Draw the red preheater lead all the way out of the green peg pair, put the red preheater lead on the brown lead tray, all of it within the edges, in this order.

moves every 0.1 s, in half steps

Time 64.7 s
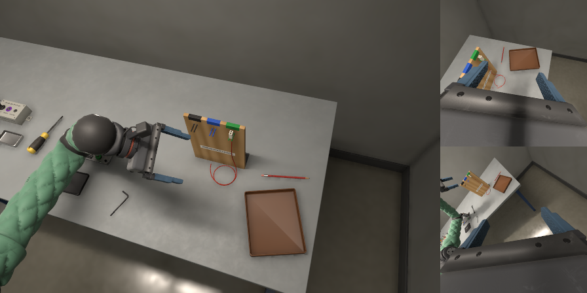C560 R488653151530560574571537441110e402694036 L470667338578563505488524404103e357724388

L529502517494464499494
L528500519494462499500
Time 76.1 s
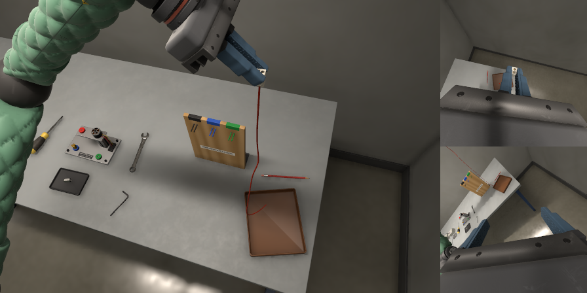C560 R488652151530560574571537441110e401694036 L513582323568571480472500404009e380621366

R498498496 L522496457
L514496469
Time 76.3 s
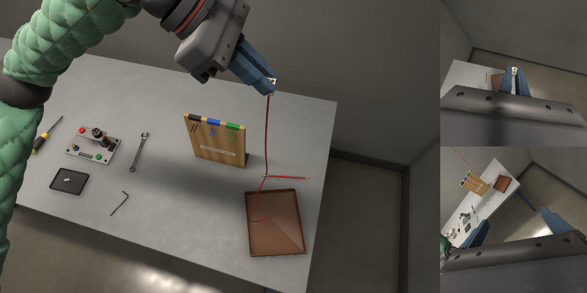C560 R488653151530560574571537441110e402694036 L515582319568571480472500404009e382619364

R496496500 L508496479
L503494488
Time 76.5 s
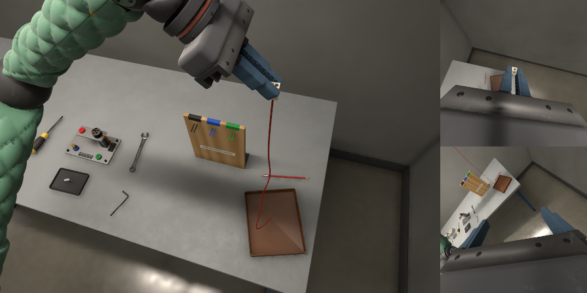C560 R488652151530560574571537441110e401694036 L516582317568570480472500404009e382618363

L500496493
hold
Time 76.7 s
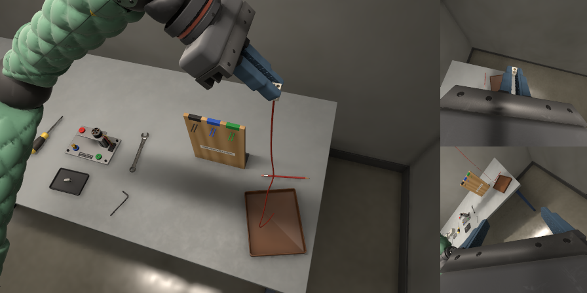C560 R488652151530560574571537441110e402694036 L517582317568570480472500404009e383618362

hold
hold
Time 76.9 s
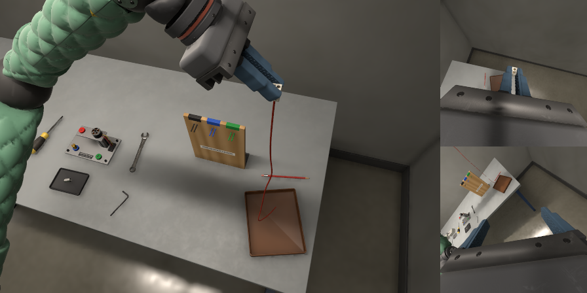C560 R488653151530560574571537441110e402694036 L517582317568570480472500404009e383618362

hold
hold
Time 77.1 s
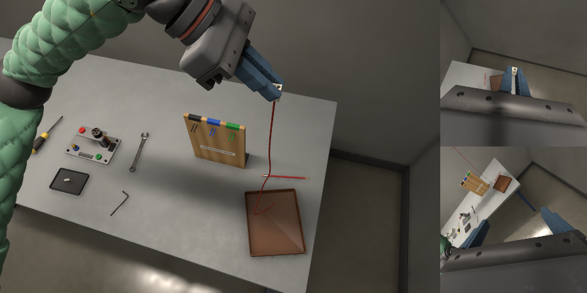C560 R488653151530560574571537441110e401694036 L517582317568570480472500404009e383618362

L497496498
hold
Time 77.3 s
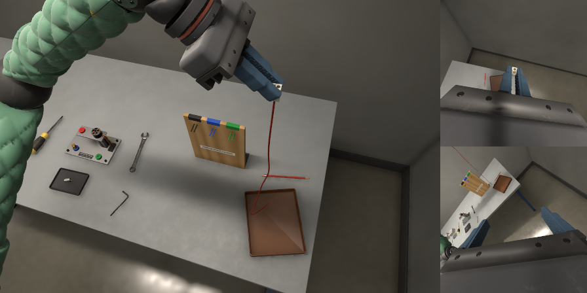C560 R488653151530560574571537441110e402694036 L517582317568570480472500404009e383618362

L496496500
L496496500
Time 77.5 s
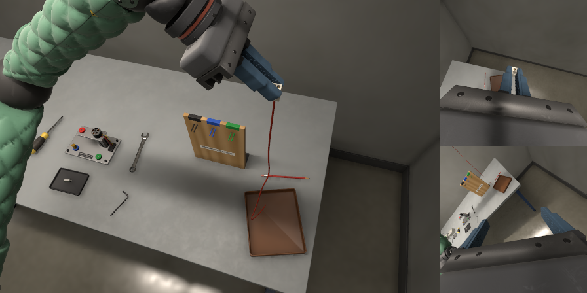C560 R488653151530560574571537441110e402694036 L517582317568570480472500404009e383618362

hold
hold
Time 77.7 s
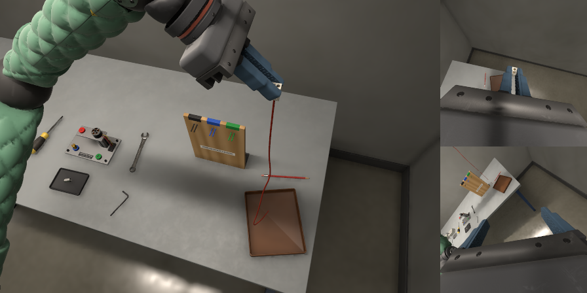C560 R488653151530560574571537441110e402694036 L517582317568570480472500404009e383618362

hold
hold
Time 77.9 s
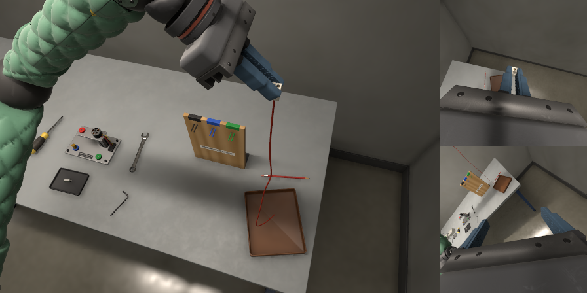C560 R488653151530560574571537441110e402694036 L517582317568570480472500404009e383618362

hold
hold
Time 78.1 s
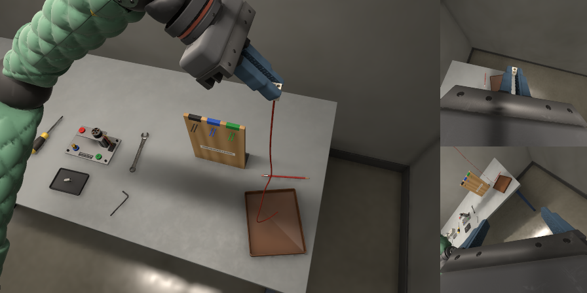C560 R488653151530560574571537441110e402694036 L517582317568570480472500404009e383618362

hold
hold
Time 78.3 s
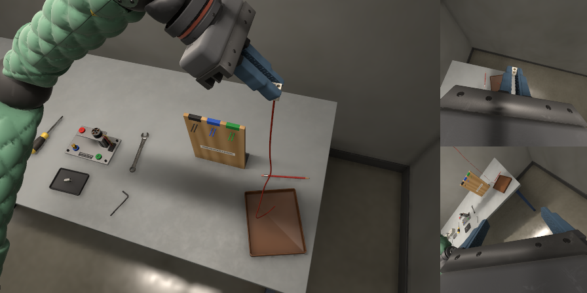C560 R488653151530560574571537441110e402694036 L517582317568570480472500404009e383618362

hold
hold
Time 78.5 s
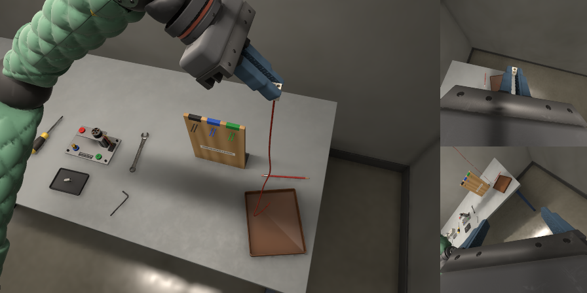C560 R488653151530560574571537441110e402694036 L517582317568570480472500404009e383618362

hold
hold
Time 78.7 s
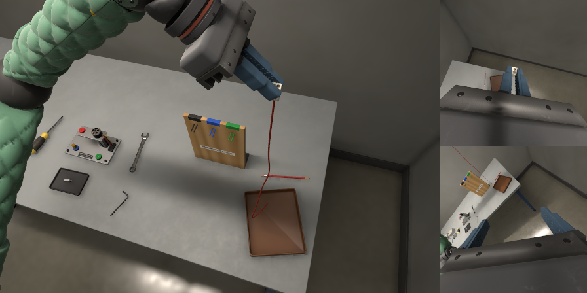C560 R488653151530560574571537441110e402694036 L517582317568570480472500404009e383618362

hold
hold
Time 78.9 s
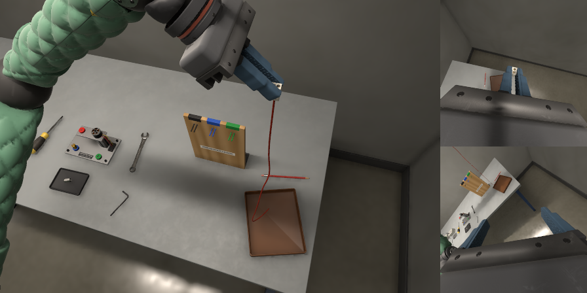C560 R488653151530560574571537441110e402694036 L517582317568570480472500404009e383618362

hold
hold
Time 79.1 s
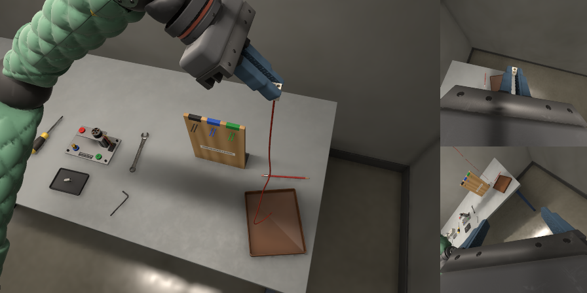C560 R488653151530560574571537441110e402694036 L517582317568570480472500404009e383618362

hold
hold
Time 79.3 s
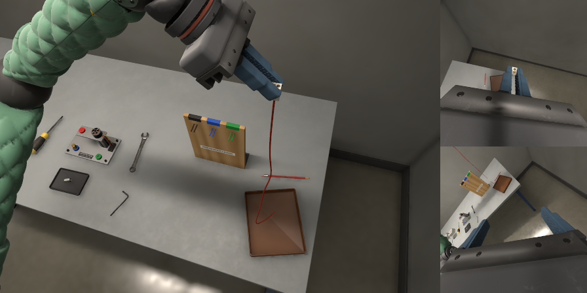C560 R488653151530560574571537441110e402694036 L517582317568570480472500404009e383618362

hold
hold
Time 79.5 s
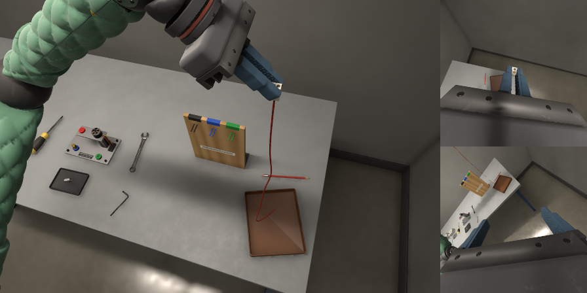C560 R488653151530560574571537441110e402694036 L517582317568570480472500404009e383618362

hold
hold
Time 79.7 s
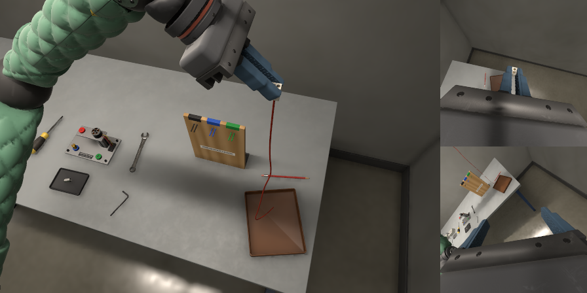C560 R488653151530560574571537441110e402694036 L517582317568570480472500404009e383618362

hold
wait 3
L496496500
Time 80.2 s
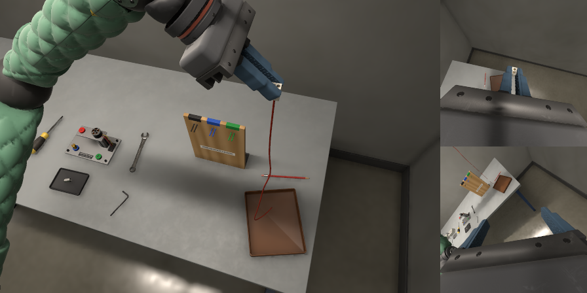C560 R488653151530560574571537441110e402694036 L517582317568570480472500404009e383618362

L496496502
L497496505
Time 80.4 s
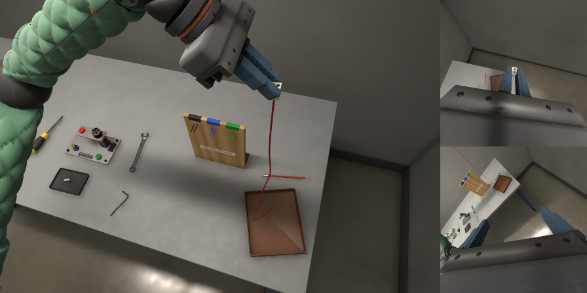C560 R488653151530560574571537441110e402694036 L517582318568570480472500404009e383618362

L498496508
L498496511
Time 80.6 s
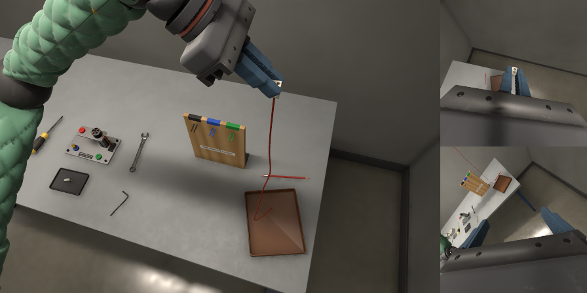C560 R488653151530560574571537441110e402694036 L517582319568570480472500404009e383618363

L500496512
L498496511
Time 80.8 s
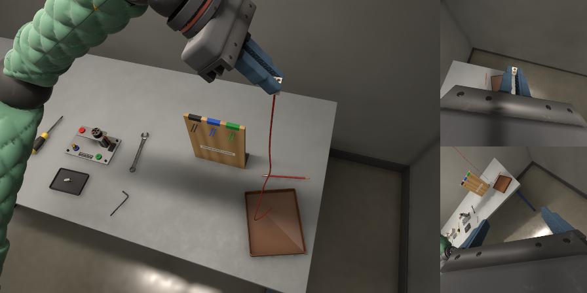C560 R488653151530560574571537441110e402694036 L517582320568570480472500404009e383619363

L498496511
L498496511
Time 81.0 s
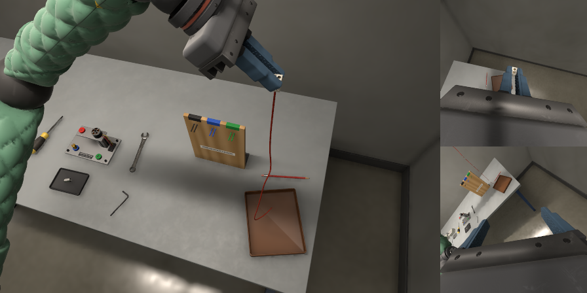C560 R488653151530560574571537441110e402694036 L517582322568570480472500404009e383619363

L498496511
L497496512
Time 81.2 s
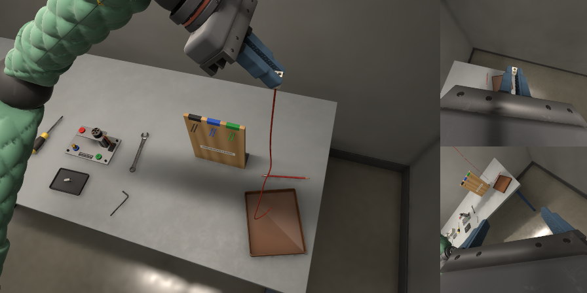C560 R488653151530560574571537441110e402694036 L518582323568570480472500404009e383619363

L497496512
L498496511
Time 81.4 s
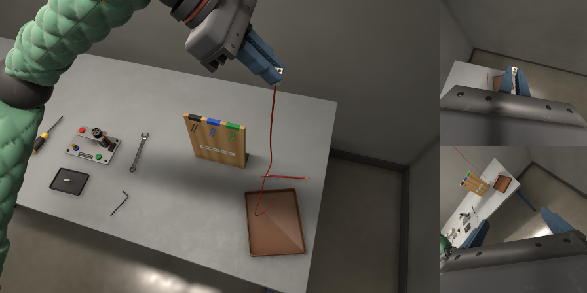C560 R488653151530560574571537441110e402694036 L518582324568570480472500404009e383619363

L499496509
L499496506
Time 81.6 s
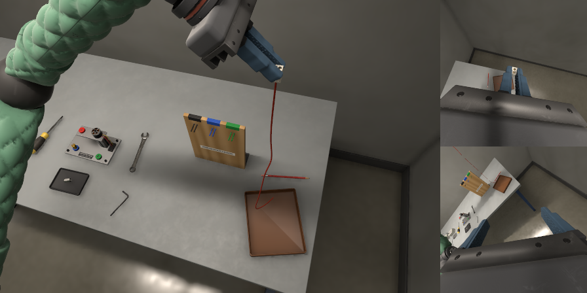C560 R488653151530560574571537441110e402694036 L518582326568570480472500404009e383619363

L498498503
L497510501
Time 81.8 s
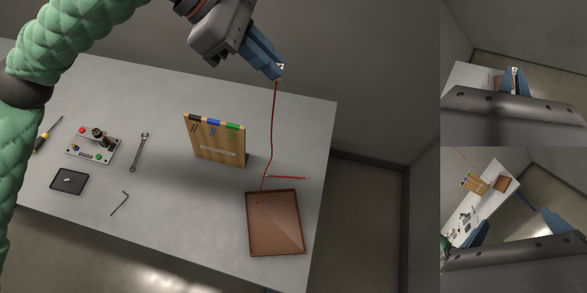C560 R488653151530560574571537441110e402694036 L518582327568570480472500404009e383619363

L497524498
L498544496e510530515
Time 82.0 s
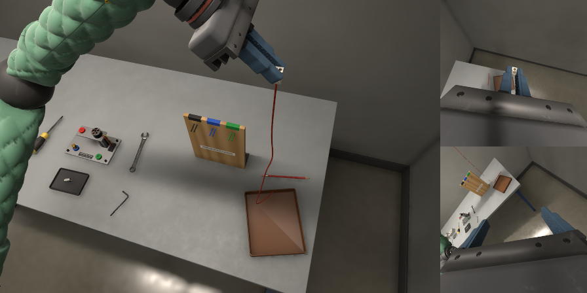C560 R488653151530560574571537441110e402694036 L518584326568570480472500404009e382621364

L500558496e510538519
L507568492e513536517
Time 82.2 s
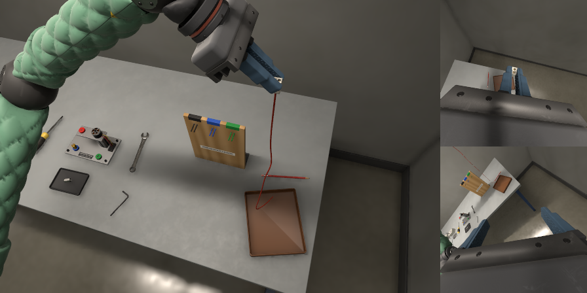C560 R488653151530560574571537441110e402694036 L519590326568570480472500404009e382625367

L512568486e512530511
L518564481e517524507
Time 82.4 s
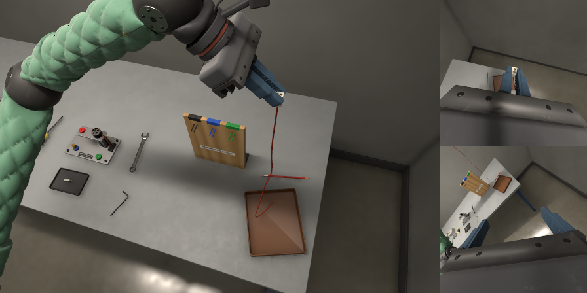C560 R488653151530560574571537441110e402694036 L520598326568570480472500404009e382629369

L522562478e520520502
L522560478e521518500
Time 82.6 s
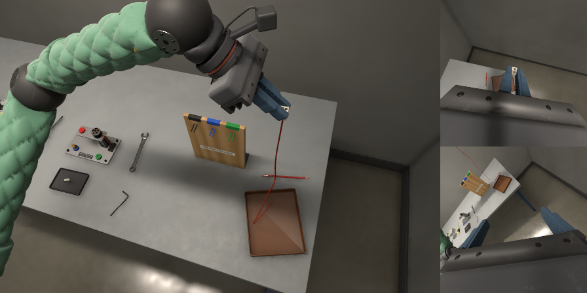C560 R488652151530560574571537441110e401694036 L523605323568570480472500404009e383631370

L520562482e521520500
L516566488e518524506
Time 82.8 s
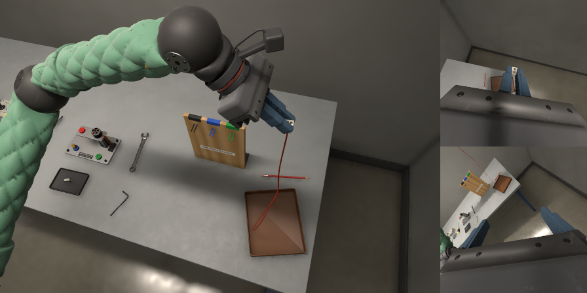C560 R488653151530560574571537441110e402694036 L526612322568570480472500404009e384634371

L507568495
L497568501
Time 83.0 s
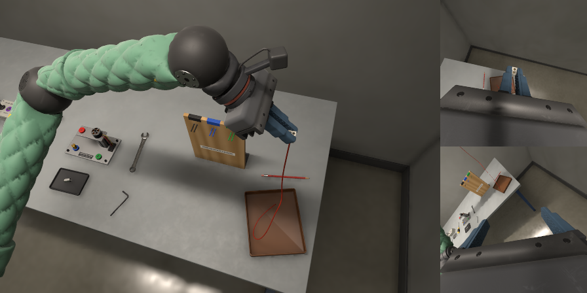C560 R488653151530560574571537441110e402694036 L527619321568570480472500404009e383637373

L491572508
L483578513
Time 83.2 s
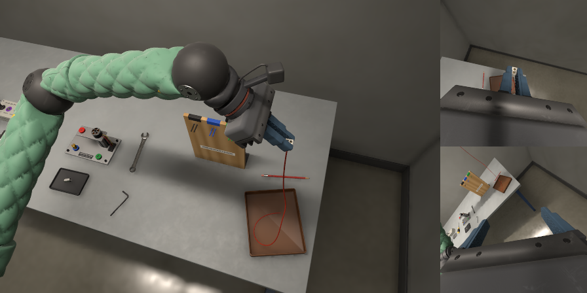C560 R488653151530560574571537441110e401694036 L527627322568570480472500404009e382642376

L479586516e489560526
L476598518e488568528
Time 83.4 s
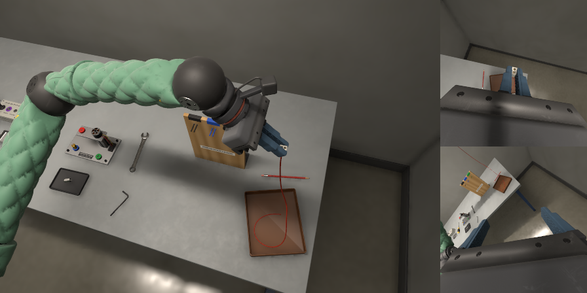C560 R488653151530560574571537441110e401694036 L525636324569570480472500404009e379648379

L474600517e484570528
L470602512e480570526
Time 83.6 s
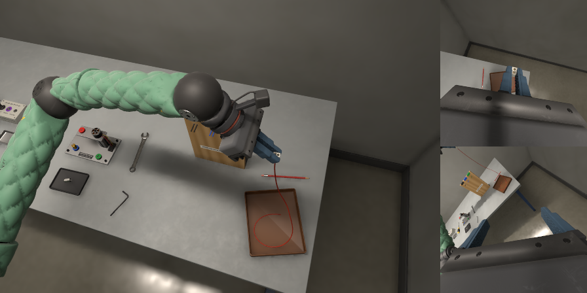C560 R488652151530560574571537441110e401694036 L523647326568570480472500404009e377657383

L469600505e482572522
L477602491
